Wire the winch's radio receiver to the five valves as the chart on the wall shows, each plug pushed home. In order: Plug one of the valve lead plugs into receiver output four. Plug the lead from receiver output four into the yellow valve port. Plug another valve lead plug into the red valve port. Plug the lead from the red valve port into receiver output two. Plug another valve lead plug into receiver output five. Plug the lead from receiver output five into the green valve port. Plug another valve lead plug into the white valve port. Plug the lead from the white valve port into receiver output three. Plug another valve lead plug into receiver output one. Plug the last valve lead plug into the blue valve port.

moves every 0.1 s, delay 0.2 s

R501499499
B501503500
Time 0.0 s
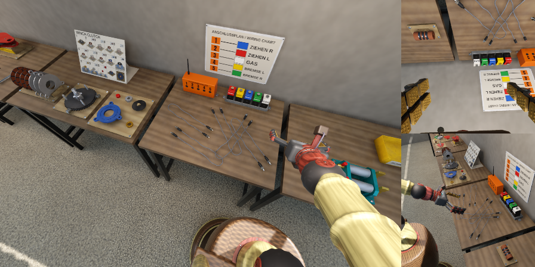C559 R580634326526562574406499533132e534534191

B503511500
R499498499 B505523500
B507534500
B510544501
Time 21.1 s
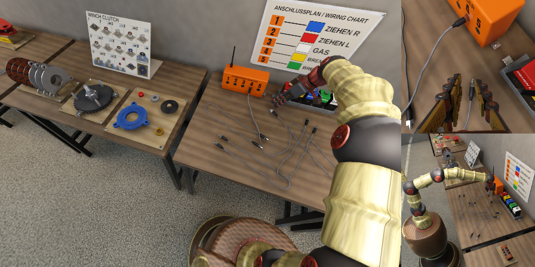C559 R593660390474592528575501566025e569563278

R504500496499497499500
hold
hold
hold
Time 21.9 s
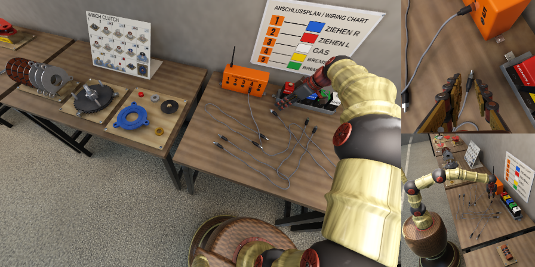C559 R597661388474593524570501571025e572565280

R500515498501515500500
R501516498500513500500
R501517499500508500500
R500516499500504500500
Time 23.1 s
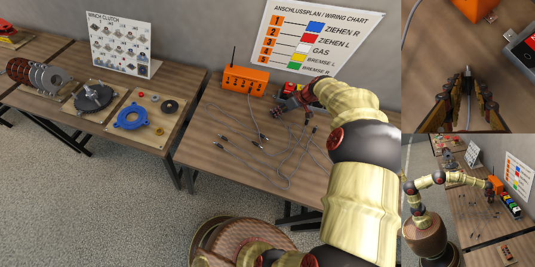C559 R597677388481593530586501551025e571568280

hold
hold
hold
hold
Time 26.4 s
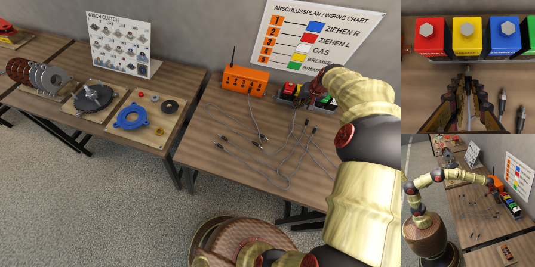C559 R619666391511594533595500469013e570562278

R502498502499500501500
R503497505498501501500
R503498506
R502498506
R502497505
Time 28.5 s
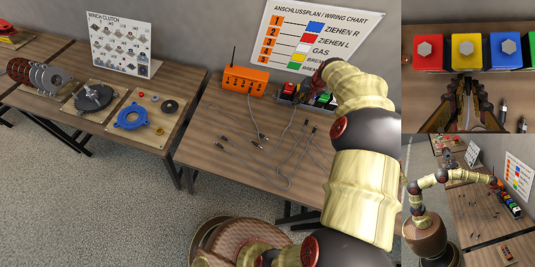C559 R622666398510594532595501468012e573566285

Re501509502
R500499499500500500500
hold
hold
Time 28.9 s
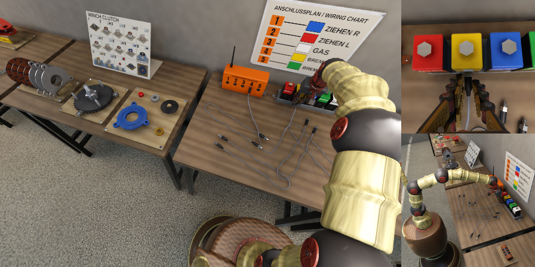C559 R622666398510594532595501468019e573566284

R500498497
R500494496
R499489495
R498483493501501500500
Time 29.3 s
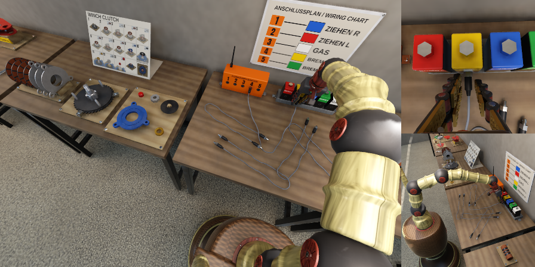C559 R621666397510594532595501468025e573566284

R497480491501503500500
R494480489501508500500
R492482489502513499500
R489485488502516499500
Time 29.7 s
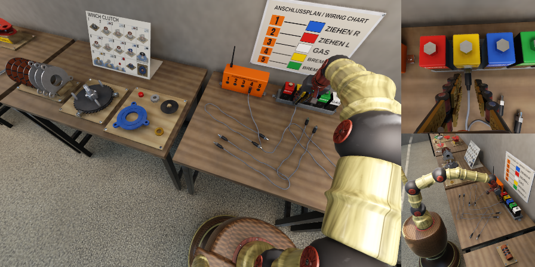C559 R621660395511594533594501466025e571563280

R487488486502517499500
R486491486502518499500
R485493486502518498500
R484495486502518498500
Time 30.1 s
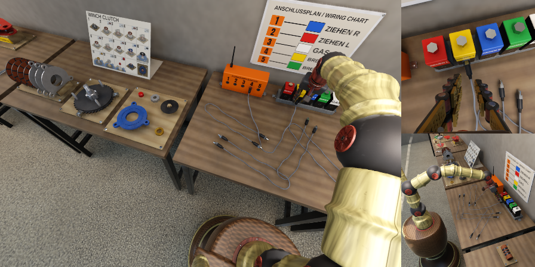C559 R616654390519593532584501446025e565557274

R484497485501519499500
R484497485501519499500
R483499486501518499500
R483500486501518499500
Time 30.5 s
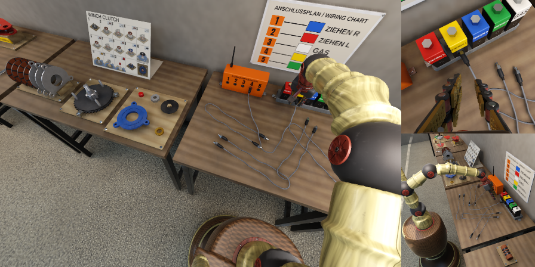C559 R609652384531591528566501425025e559555269

R483499486500518500500
R483500485500519501500
R484500486500519501500
R483500486499518502500
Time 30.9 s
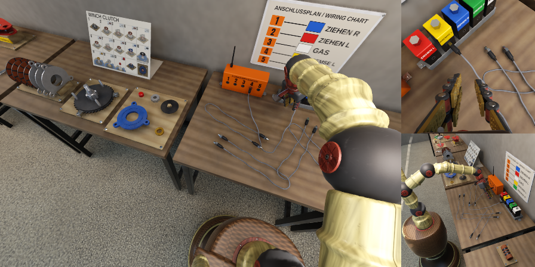C559 R602653379539590519544500410025e555555268

R482500486499518503500
R483499486499518504500
R483500485499518504500
R483500485499518504500
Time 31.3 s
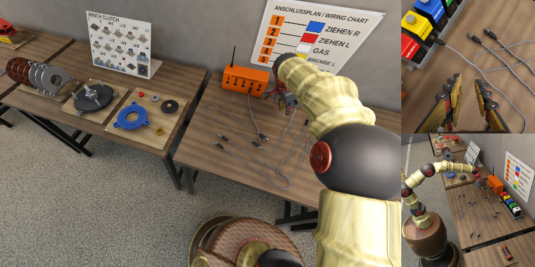C559 R594653373541591508517501401025e552555268

R483501486500518504500
R483500486500518503500
R482500486500518502500
R483500486500518501500
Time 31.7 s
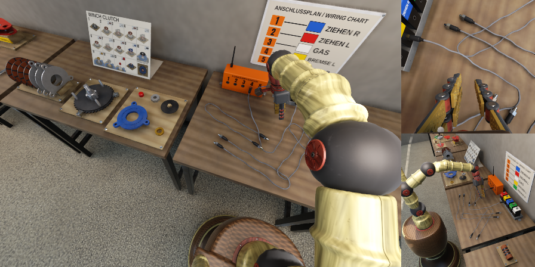C559 R586654367536593496490500401025e551555270

R483501486500519501500
R483502486500519501500
R483503486500518501500
R485506487499517501500
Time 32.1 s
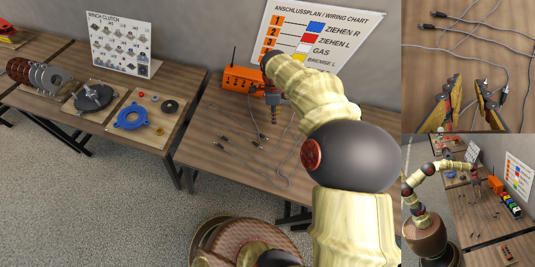C559 R579655361532594487462500407025e549555271

R488509489499516500500
R493509494500512500500
R498507497500507501500
R501503498500503501500
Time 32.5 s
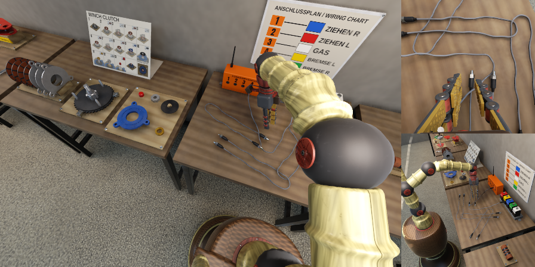C559 R572658357528594478440500420025e548556272

hold
hold
hold
R501503498
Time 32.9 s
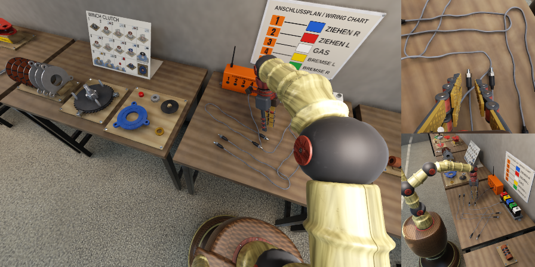C559 R571660356526594476434499425025e548557273

R503509496
R506519494
R508526493
R507528493
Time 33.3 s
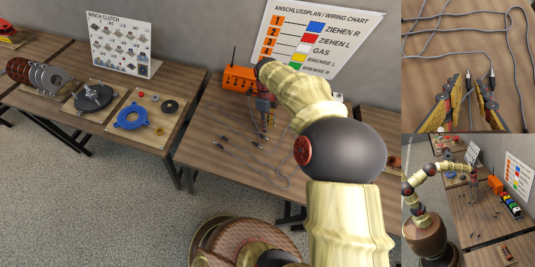C559 R572663355526594476435499424025e548558274

R504524495
R501517497
R500510499
R499503501
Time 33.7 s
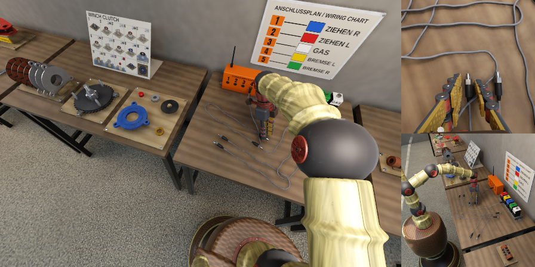C559 R574675353526594476434499425025e549561275

R497500502
R495499503
R494499504
R495500503
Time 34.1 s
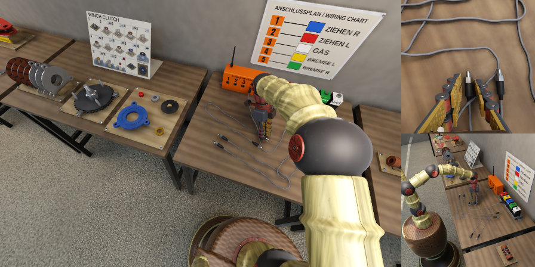C559 R573677354526594477434499424025e549562277

R497501502
R498501501
R499501500500499500475
hold
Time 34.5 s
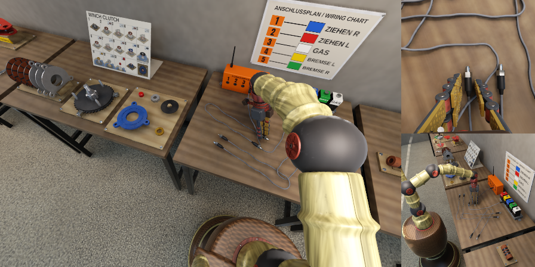C559 R571677356526594476434499425024e548563279

Re501515499
R500501499500500501500
hold
hold
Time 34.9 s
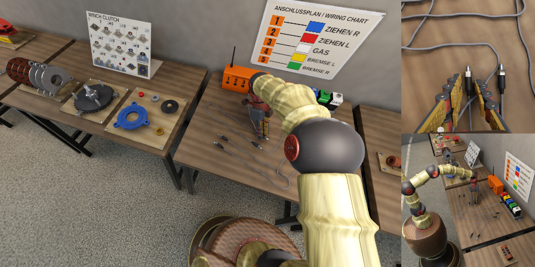C559 R571677356527593477435500424024e548564278

hold
hold
hold
hold
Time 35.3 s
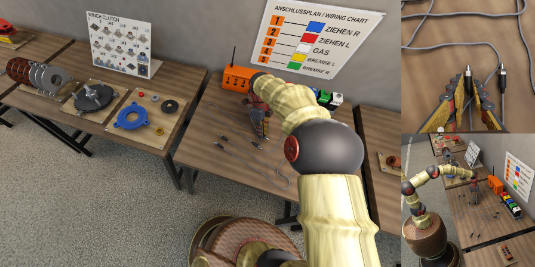C559 R571677356526594477435500424014e548565278

hold
hold
hold
hold
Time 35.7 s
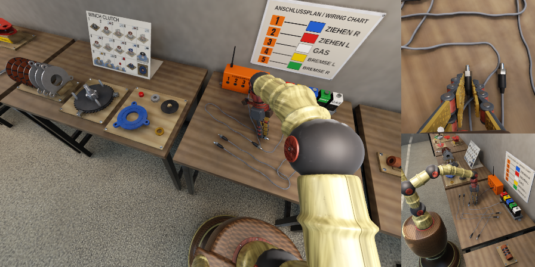C559 R571677356526594477435500424013e548565278

R502497496
R504493494
R508490492500499500500
R511489491500497500500
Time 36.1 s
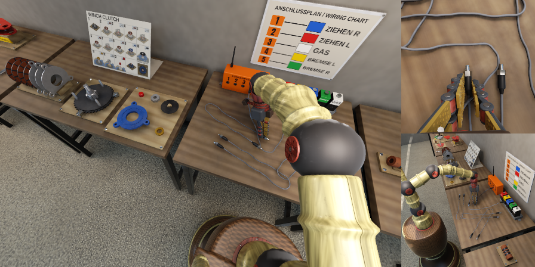C559 R572677355526594476435499424012e548564277

R514489493500492500500
R515489498500488500500
R513489504500484500500
R512490507500482499500
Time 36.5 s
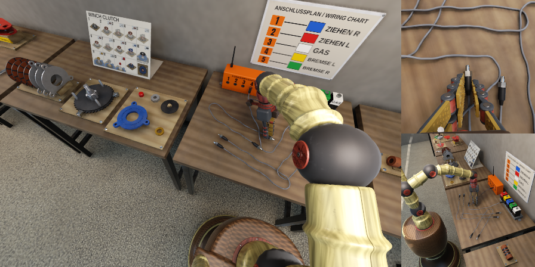C559 R577673353528594479442499419012e549562273

R512490510500482499500
R511490511500482500500
R510490512501482499500
R510490512501482498500
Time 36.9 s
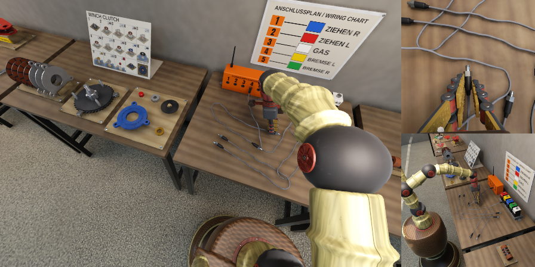C559 R582669357533594487465499406012e550559271

R509490513500481498500
R509491513500481498500
R510492513500482497500
R510492512501482496500
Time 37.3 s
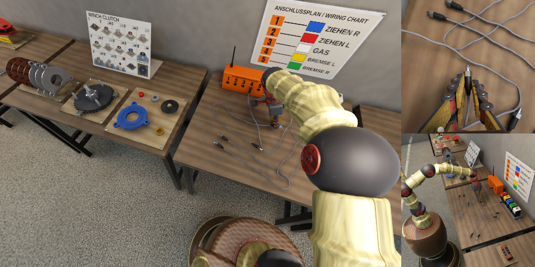C559 R586666363537593496492499400012e550558269

R509492513501482497500
R509492513501482497500
R510492513501481497500
R510493513501481498500
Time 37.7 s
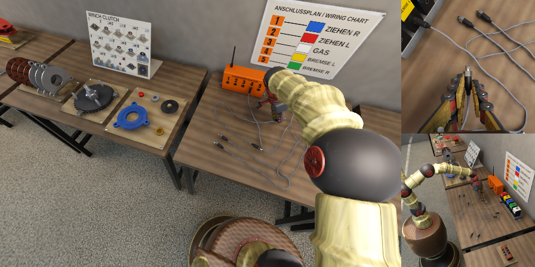C559 R590663369540591508519500402012e551557268

R510493513501482499500
R510493513500482500500
R509494513500482501500
R510495513500482501500
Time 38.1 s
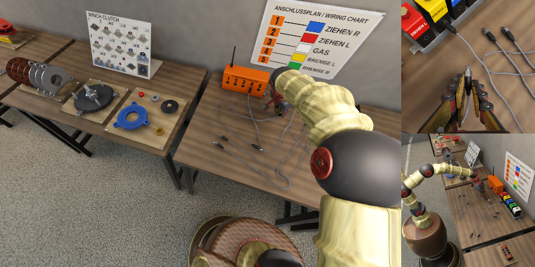C559 R594661375538590520546500411012e552556266

R510496513499482501500
R511496513499481502500
R510497513499481502500
R510498513499482501500
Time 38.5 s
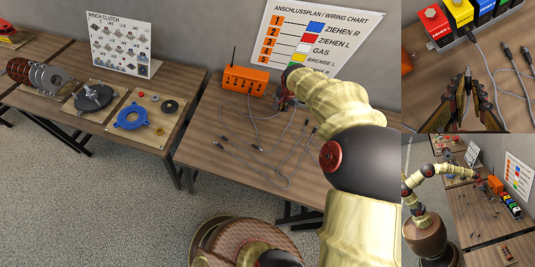C559 R598660382530591528569500427012e555555268

R510499513498482501500
R509501513498481501500
R509503513498482501500
R507505512498484501500
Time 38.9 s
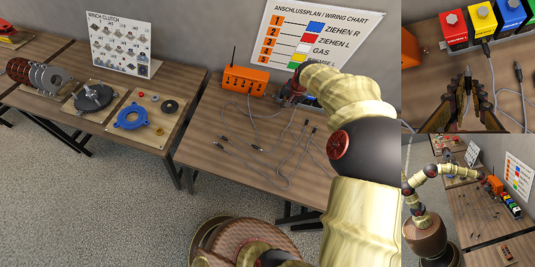C559 R602660388519593532586500449012e560555272

R506507511498488501500
R505509510499493501500
R504508507500497500500
R503505504
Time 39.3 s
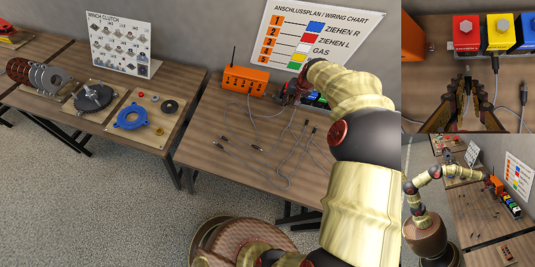C559 R605664394510594532595500468012e564558278

R501501501
hold
hold
R502498502500501501500
R503498506499501501500
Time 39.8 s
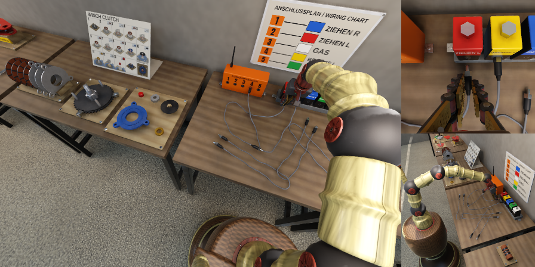C559 R606666396510594532595500469012e566560281

R503499506
R503499506
R503497505
R503497504
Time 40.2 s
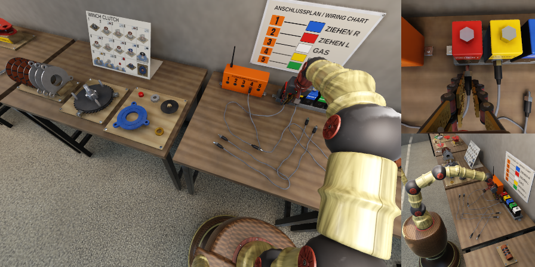C559 R606666398510595531595501469012e566562283

R503498505
R503497507
R503497508502500499500
R503496509503500499500
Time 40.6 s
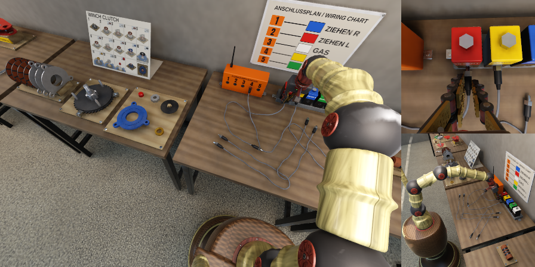C559 R607666400509595530595501469012e567563286

R504495510504500499500
R504495512505500499500
hold
R503495508
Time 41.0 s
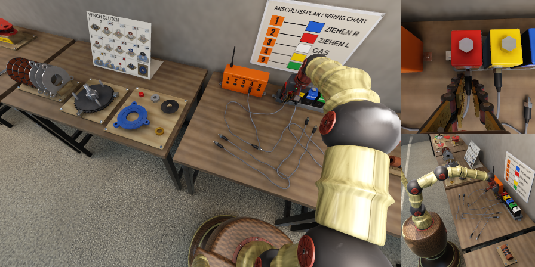C559 R608666402510595530595500468012e568564289

Re500513499
Re500513499
hold
R503495507
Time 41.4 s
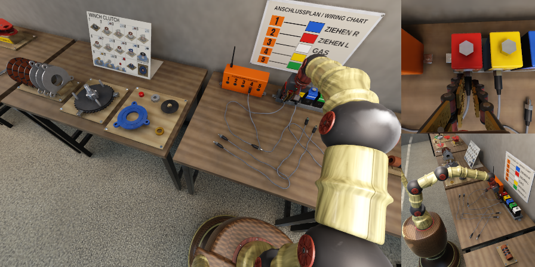C559 R608666403510595531595501468012e568565289

R502497503502500499500
R500498499501500500512
R500499499
hold
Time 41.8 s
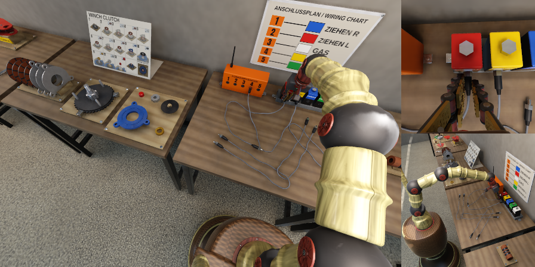C559 R608666403510595531595500468012e568566288

hold
R500499498
R500497497500500500500
hold
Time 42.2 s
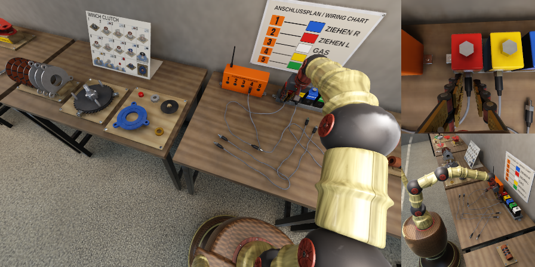C559 R608666402510594531595501468024e568565286

R500493497
R499489495
R498482492501501500500
R496478488501503500500
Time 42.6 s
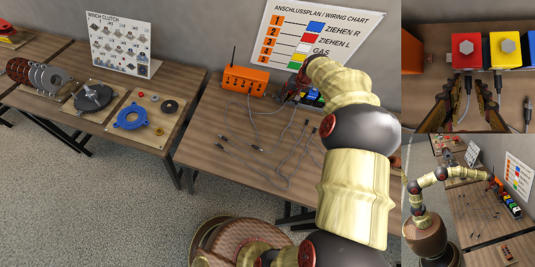C559 R608665401510595531595501468025e567564286

R493477485501508499500
R490480482502513499500
R487485480503516499500
R486488479503517499500
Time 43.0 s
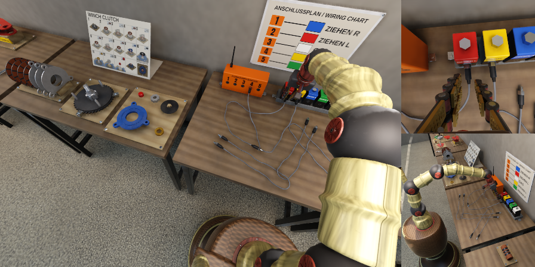C559 R605656397514594532592500460025e564559280

R485493478502518499500
R485495478502518498500
R484498477501518498500
R484498477501518499500
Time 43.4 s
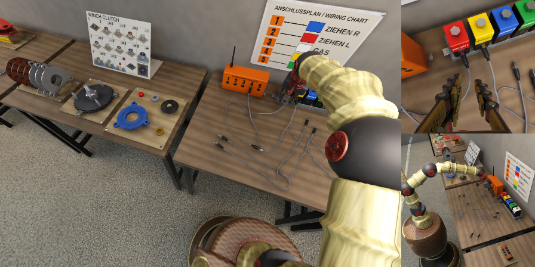C559 R599652388524592531578501437025e558554271

R483499477501519499500
R483499478501519499500
R483500477500518500500
R484500477500518500500
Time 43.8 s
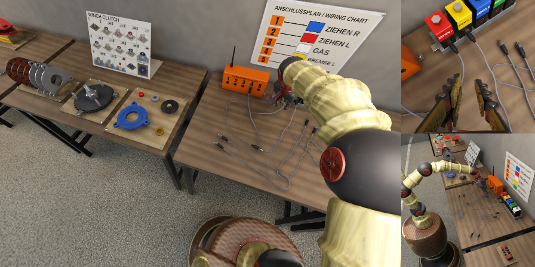C559 R592652379535590525558500418025e553552264

R484500477499518501500
R483500477499518502500
R483500477499518503500
R483500477499518504500
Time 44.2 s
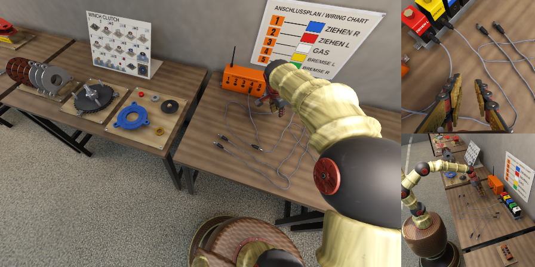C559 R584653369540591515534500406025e549551261

R483500477499518504500
R482500478499518504500
R483500478499518504500
R483500477500518504500
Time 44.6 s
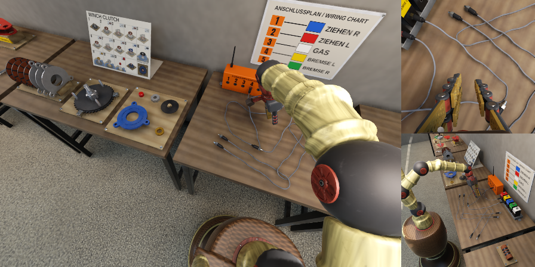C559 R576654360538592503507500400025e547551259

R483500477500518503500
R483501477499518502500
R483502478499518501500
R483504479500518501500
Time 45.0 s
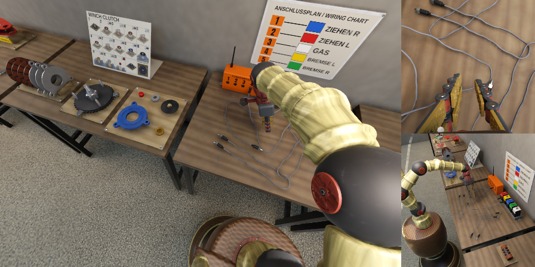C559 R569654350534594493480500402025e546550257

R486507481500517501500
R489509484499516500500
R494509490499512500500
R498508496500507501500
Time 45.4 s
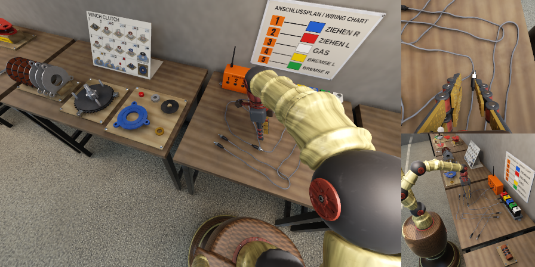C559 R562657342531594485455500411025e545550256

R500504499500503501500
hold
hold
hold
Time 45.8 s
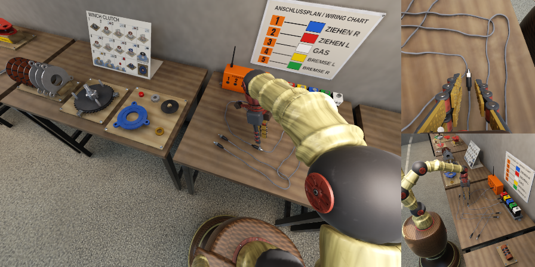C559 R561660341529594481447499415025e544551258

R501502499
R501507499
R500516498500501500500
R500522498
R500525499
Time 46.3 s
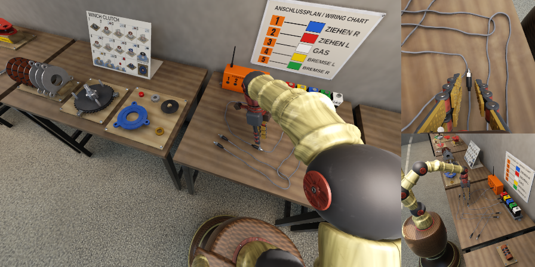C559 R561663341529594481447499415025e544551258

R500524499
R500519498
R501513498
R501508499
